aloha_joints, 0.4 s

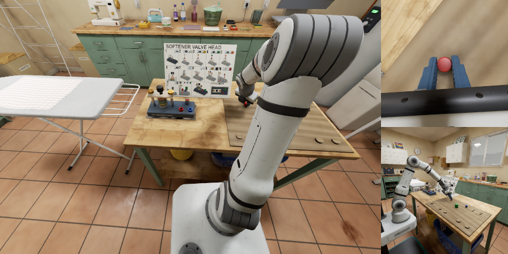R joints 15 17 113 -38 31 -112, 571 -212 36, 30 -41 -86, -80 -60 1, 21. Torso joints 321. Base. Camera 0 146 527, 63 -3 -77, -5 -100 0
[0.268, 0.302, 1.977, -0.662, 0.532, -1.959, 0.19, 0.321, 0.000, 0.000, 0.000]

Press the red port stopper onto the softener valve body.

[0.254, 0.253, 1.958, -0.597, 0.587, -2.039, 0.00, 0.321, 0.000, 0.000, 0.000]
